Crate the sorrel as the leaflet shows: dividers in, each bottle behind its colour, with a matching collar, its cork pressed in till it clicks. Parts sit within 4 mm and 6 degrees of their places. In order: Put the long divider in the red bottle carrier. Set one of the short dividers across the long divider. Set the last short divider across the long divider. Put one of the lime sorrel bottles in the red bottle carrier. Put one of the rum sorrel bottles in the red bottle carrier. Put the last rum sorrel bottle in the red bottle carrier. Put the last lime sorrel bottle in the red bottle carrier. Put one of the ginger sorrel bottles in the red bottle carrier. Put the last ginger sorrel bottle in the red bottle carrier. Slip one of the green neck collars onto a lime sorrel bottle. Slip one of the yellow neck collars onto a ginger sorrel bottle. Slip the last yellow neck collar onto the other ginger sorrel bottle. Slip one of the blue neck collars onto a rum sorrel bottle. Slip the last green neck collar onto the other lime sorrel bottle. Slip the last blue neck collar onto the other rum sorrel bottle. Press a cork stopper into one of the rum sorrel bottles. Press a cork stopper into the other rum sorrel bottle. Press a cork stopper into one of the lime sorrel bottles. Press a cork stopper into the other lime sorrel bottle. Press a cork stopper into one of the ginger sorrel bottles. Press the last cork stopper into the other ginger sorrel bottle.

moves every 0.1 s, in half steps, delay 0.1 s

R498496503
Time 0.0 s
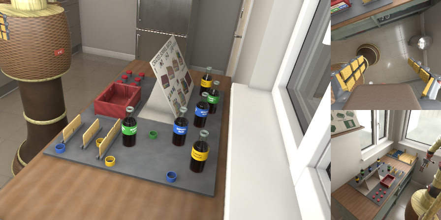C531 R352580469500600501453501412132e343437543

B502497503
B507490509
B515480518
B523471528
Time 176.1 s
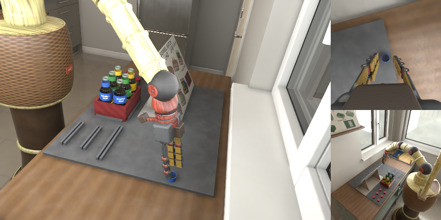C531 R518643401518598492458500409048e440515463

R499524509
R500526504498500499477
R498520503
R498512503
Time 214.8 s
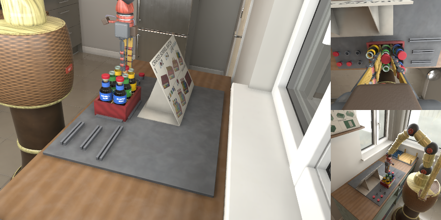C531 R467602503500600501477501403031e411445518

hold
hold
R498498499
hold
hold
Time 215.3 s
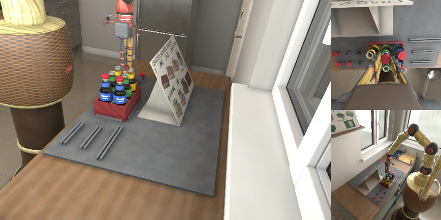C531 R467602503500600500477500403031e411445518

hold
hold
hold
R497498501
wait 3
R498498499
R498504499
R498508499500502500500
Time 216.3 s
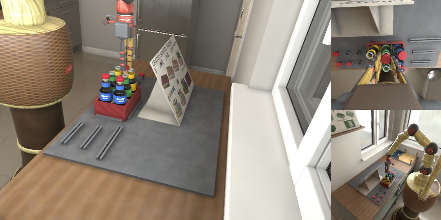C531 R467603503500600500477500403031e412446518

R498510499
R498508499500500500500
R497508501
R497508501
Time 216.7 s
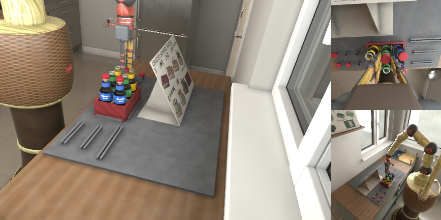C531 R467605503500600500477500403031e413447518

R497510501
R497510501
R497508501
R496508500
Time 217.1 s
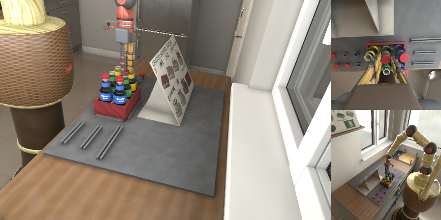C531 R467608503500600500477500403031e415448518

R496508500
R496508500
R494512501
R494518501
